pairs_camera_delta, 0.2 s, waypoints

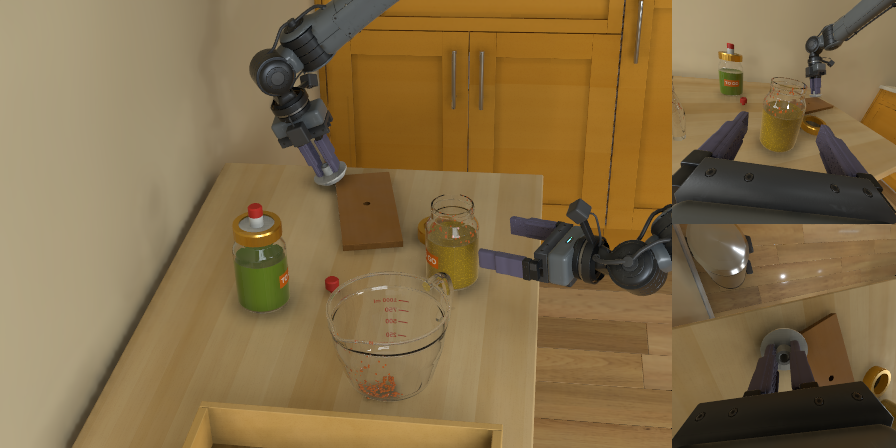R -17 -106 2038, 44 75 49, 88 -27 -38, 20. L 251 27 1679, -82 -16 55, 55 -46 69, 94. Base. Camera 1003, -5 -85 -52

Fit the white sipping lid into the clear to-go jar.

R: position x=+0 y=-38 z=-30 rotation rx=+0.1 ry=-0.3 rz=+0.5 grip=-20 | L: position x=-35 y=-2 z=+26 rotation rx=-0.1 ry=-0.1 rz=+0.0 | base forward=+0 left=+0 turn_left=+0.0
